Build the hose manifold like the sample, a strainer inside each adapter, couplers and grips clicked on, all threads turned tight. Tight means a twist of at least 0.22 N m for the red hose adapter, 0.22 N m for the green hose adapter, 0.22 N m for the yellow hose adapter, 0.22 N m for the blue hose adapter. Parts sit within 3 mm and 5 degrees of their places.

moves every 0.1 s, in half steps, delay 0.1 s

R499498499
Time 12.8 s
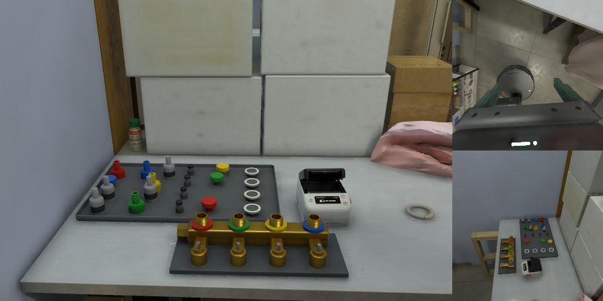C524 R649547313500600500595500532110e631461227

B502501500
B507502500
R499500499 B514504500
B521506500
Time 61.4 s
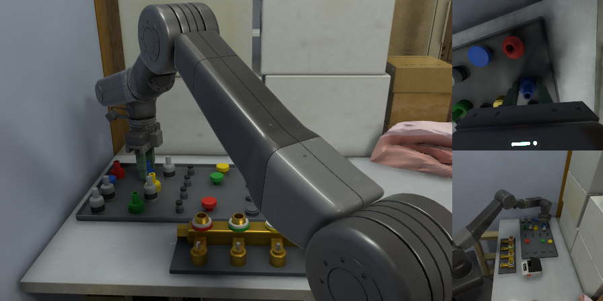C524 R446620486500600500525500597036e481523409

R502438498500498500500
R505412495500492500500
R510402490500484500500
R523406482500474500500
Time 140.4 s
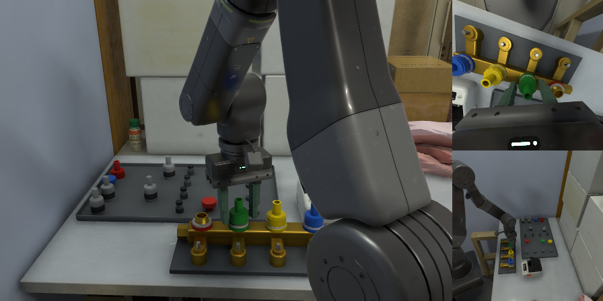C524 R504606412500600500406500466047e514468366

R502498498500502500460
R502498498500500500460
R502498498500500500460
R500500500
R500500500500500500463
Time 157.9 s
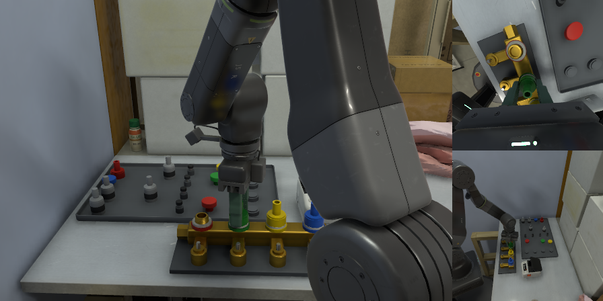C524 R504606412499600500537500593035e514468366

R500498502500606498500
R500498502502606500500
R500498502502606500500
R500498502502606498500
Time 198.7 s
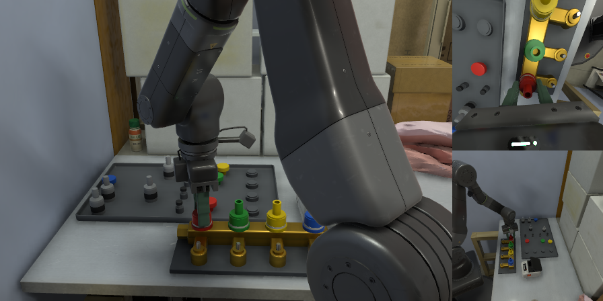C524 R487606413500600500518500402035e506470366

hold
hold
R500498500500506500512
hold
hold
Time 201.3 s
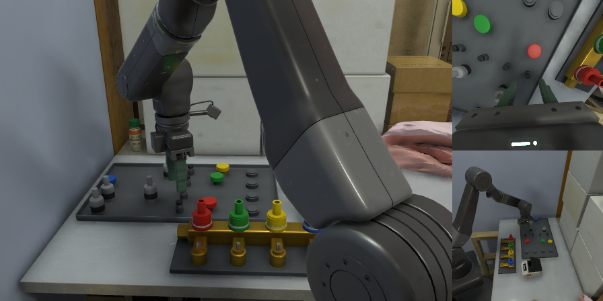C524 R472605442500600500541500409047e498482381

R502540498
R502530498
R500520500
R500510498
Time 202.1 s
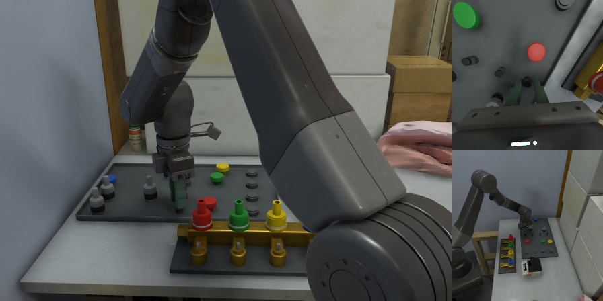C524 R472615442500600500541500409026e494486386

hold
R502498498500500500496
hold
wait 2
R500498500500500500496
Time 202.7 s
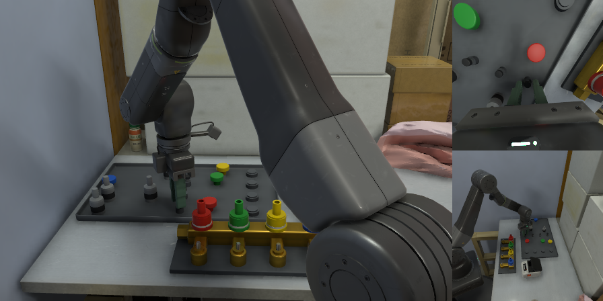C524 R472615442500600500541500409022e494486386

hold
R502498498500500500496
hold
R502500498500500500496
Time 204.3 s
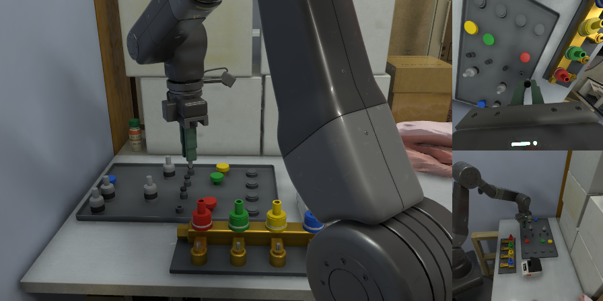C524 R482585438500600500541500409013e508472370

R592482456
R594488455
R596488455
R595488453
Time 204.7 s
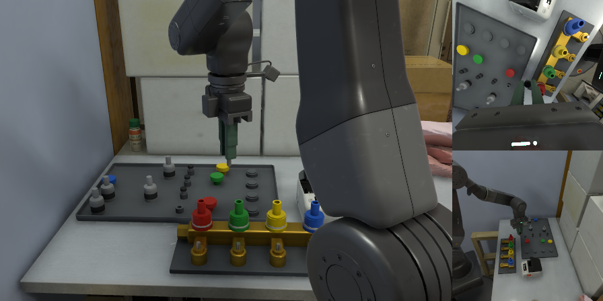C524 R502581428500600500541500409013e520465360

R593490454
R593494454
R594500455
R590510458
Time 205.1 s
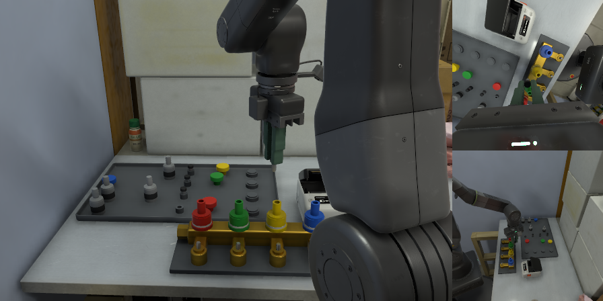C524 R523580418500600501541501409013e530461350

R584524459
R564536469
R534542484
R511536494
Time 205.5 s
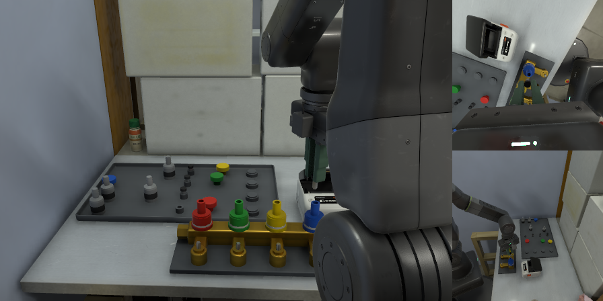C524 R539586411500600500541500409013e535460346

R502518500500502500500
hold
R500498500500500500500
hold
hold
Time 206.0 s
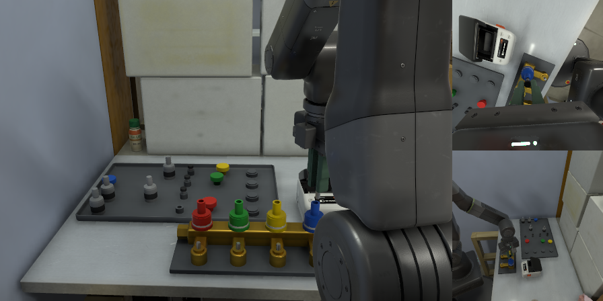C524 R540589410500600500540500408013e534461350

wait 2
R500500498
hold
R500502498
R498504498505500503500
R496508499505500505500
R498506498
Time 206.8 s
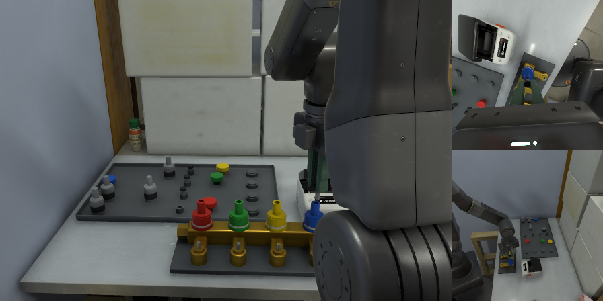C524 R539590410499600501540502408013e534461350

R500506500
R500506498
R500508498
R500508500
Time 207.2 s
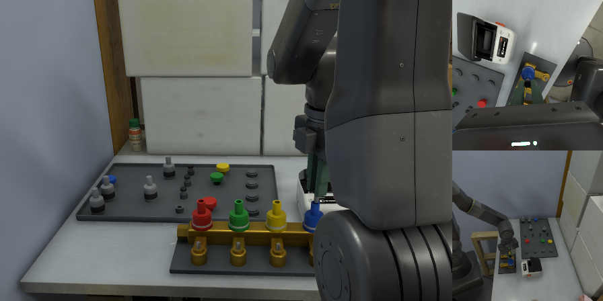C524 R539591410498600502540503408013e534461351

R500506500
hold
R500500498
hold
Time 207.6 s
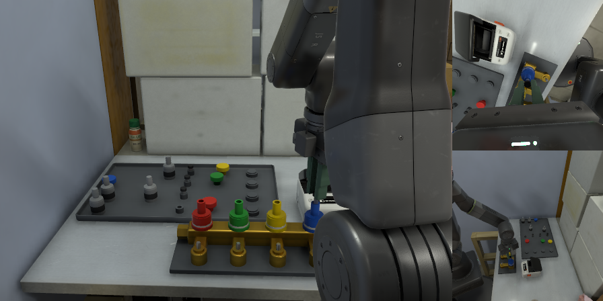C524 R539593410498600502540503408013e534461352

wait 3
R498500500
hold
hold
R500500498
hold
hold
R500504500
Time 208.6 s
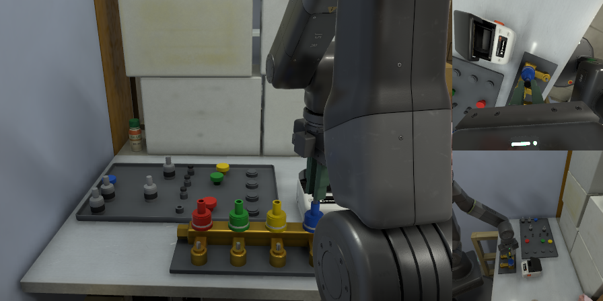C524 R539593410498600502540503408013e534461353

R500512500
R500514500
R500514498
R500510498
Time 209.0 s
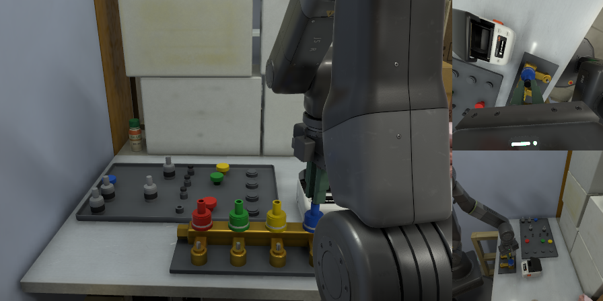C524 R539595410498600502540503408013e533462355

hold
R500502500
hold
hold
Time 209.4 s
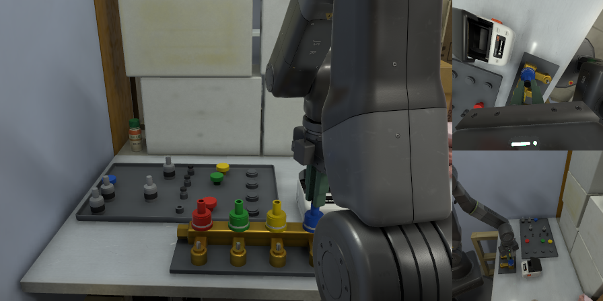C524 R539597410498600502540503408013e533462356

R500500500500500500512
hold
hold
hold
R500486500
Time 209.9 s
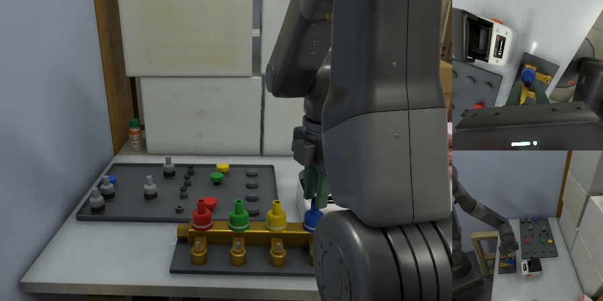C524 R539597410498600502540503408025e533462356

R500460500
R494442503
R480438512
R458448527500498498500
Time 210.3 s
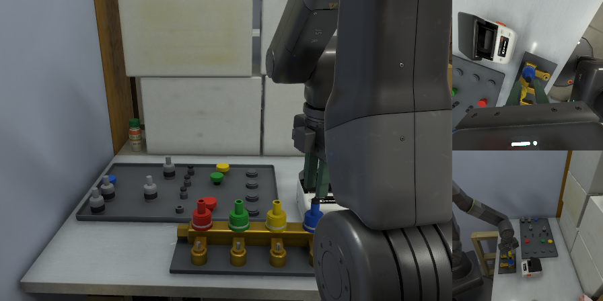C524 R538589411498600502540503408025e534461349

R437468545500496498500
R421488558
R415500561498498500500
R415506559498496500500
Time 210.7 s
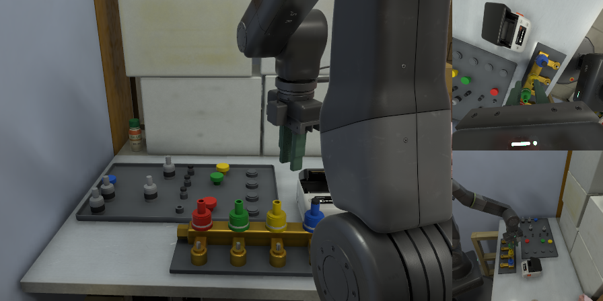C524 R526582420499600502542502409025e531461350

R417512559
R418516557500498500500
R418516557500496500500
R417518559
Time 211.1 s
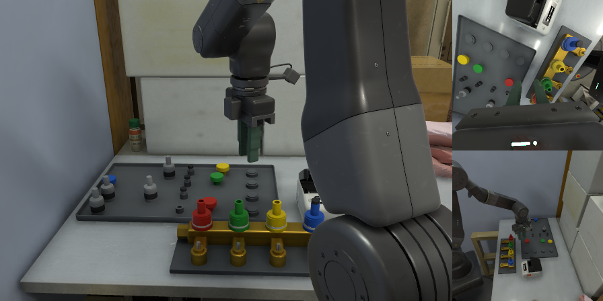C524 R507584433500600501544501410025e522466363

R418522557500498500500
R420526556500496500500
R422528556
R426536553500498502500
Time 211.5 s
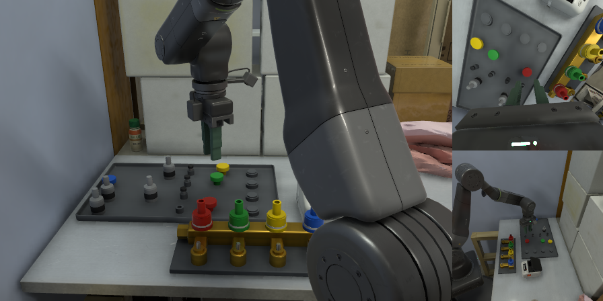C524 R489589446500600500546500411025e510474376

R431548548500496500500
R445552536
R471548519
R491534506
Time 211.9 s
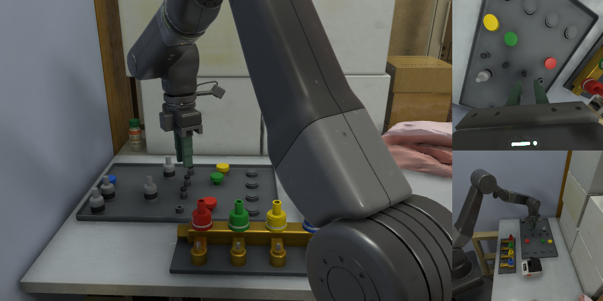C524 R474599457501600500548499412025e499485387

R500516500
hold
hold
hold
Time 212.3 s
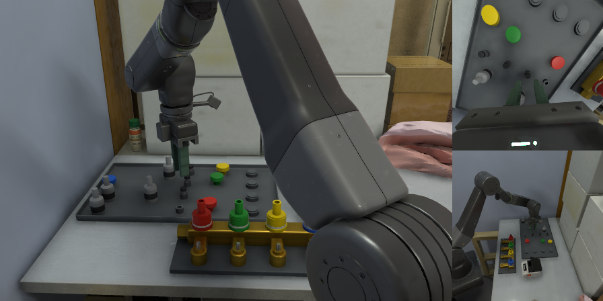C524 R472604458501600500548500412025e497487390

hold
hold
R502498500
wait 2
R502516498
R502534498
R502542500
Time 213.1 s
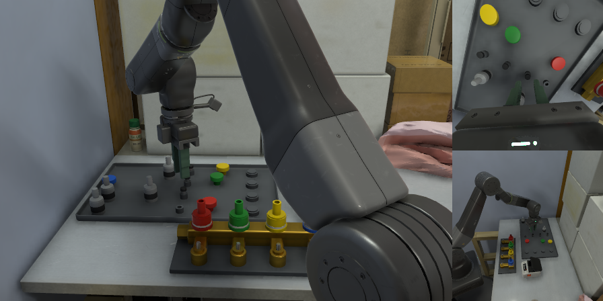C524 R473606458501600500548500412025e497488390

R502540498
R502532498
R500520498
R500510500
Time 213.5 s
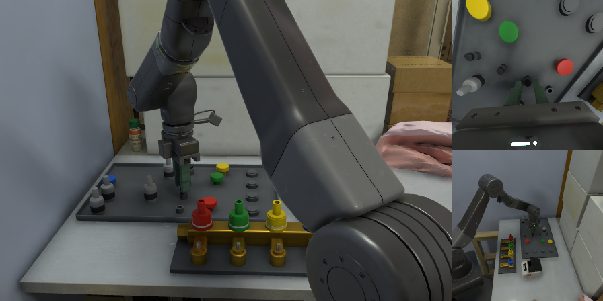C524 R473614458501600500548500412025e495492394

hold
hold
hold
R502498498500500500496
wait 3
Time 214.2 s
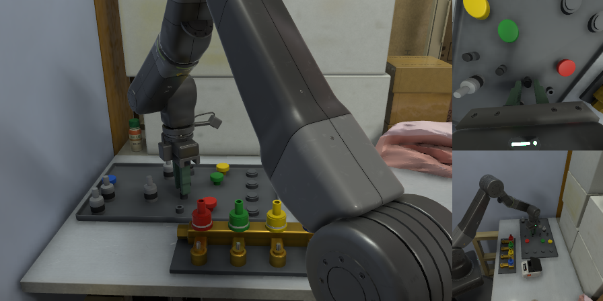C524 R473615458501600500548500412025e495493394

R502498500500500500496
hold
R502498498500500500496
hold
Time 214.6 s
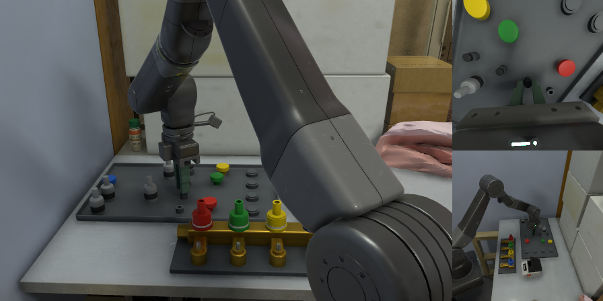C524 R473615458501600500548500412017e495493394

R500498498500500502496
hold
R502492500
R502482500
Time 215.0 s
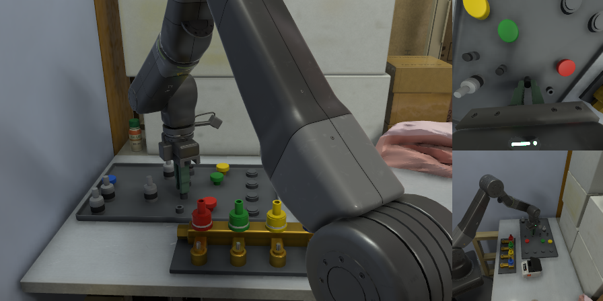C524 R473615458500600500548500412014e495493394

R502466500
R500454498
R503434495
R509412492
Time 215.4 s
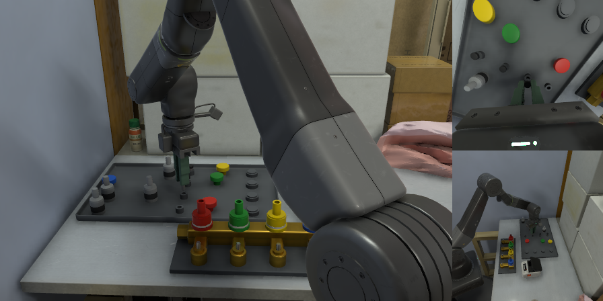C524 R473609458500600500548500412014e497490392

R519402482
R535406468
R552426450500498498500
R568452436
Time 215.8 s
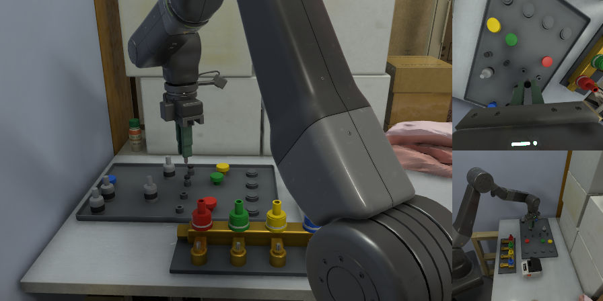C524 R477589454500600500548500412014e504479381

R575474428
R579482426
R581486425
R581488425
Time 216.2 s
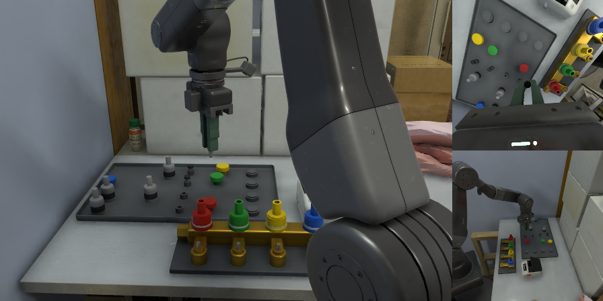C524 R492582439500600500549500413014e515468367

R578492424
R578496424
R577506426
R571522431
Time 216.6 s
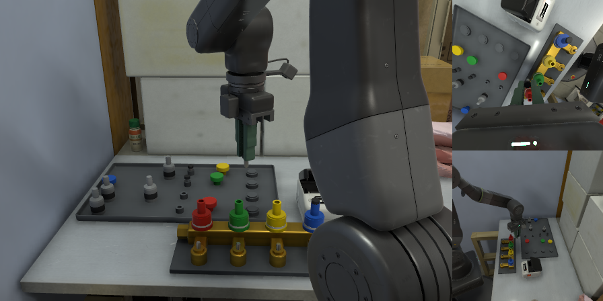C524 R510580423500600500549500413014e526462353

R554536448
R530544473500498500500
R510536490
R502516498
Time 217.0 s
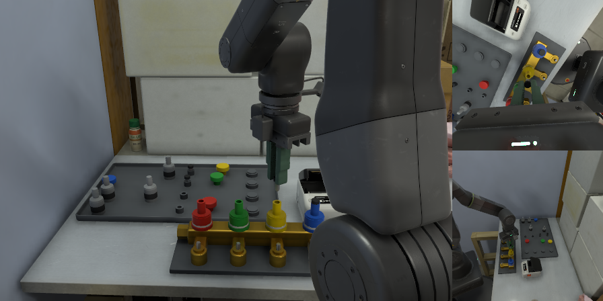C524 R522587411500600500549500413014e530461349

hold
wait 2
R500500500
R498500500
R498500500
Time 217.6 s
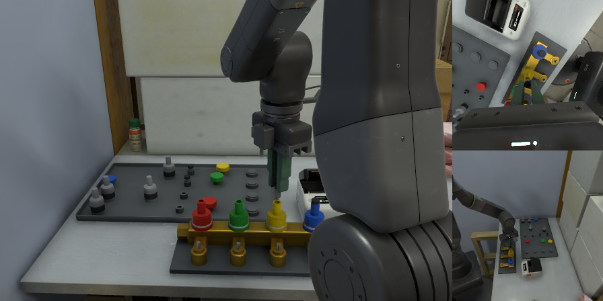C524 R522589411500600500550500413014e529461351

hold
hold
R500504498500500502500
R500508498503500506500
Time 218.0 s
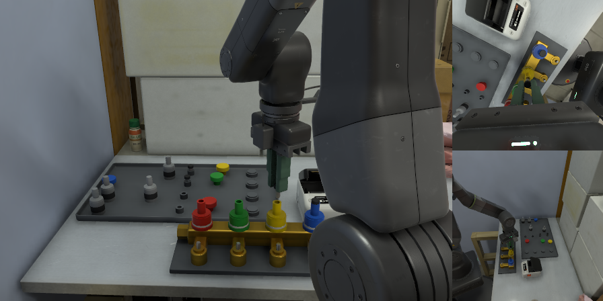C524 R521590411500600500550500413014e529461351

R500508498
R500504500
R500506500
R500508500
